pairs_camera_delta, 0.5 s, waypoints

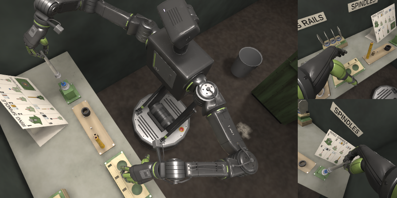R -469 -202 931, -8 42 90, -76 56 -33, 4, tips 15 38 124, 24 56 126, 6 58 125, -10 43 56, -22 42 51. L -57 268 880, -23 0 97, 90 -39 22, 96, tips 15 12 123, 21 -106 124, 4 -106 125, -13 -107 122, -28 -104 102. Base. Camera 2005, 5 -41 -91

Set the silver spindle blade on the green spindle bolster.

R: position x=-1 y=+4 z=+9 grip=-4 thumb thumb_x=+0 thumb_y=+13 thumb_z=-4 index index_x=-2 index_y=-7 index_z=-3 middle middle_x=+0 middle_y=-7 middle_z=-3 ring ring_x=+0 ring_y=+0 ring_z=+0 little little_x=+1 little_y=-1 little_z=+1 | L: position x=+0 y=+0 z=+0 | base forward=+0 left=+0 turn_left=+0.0
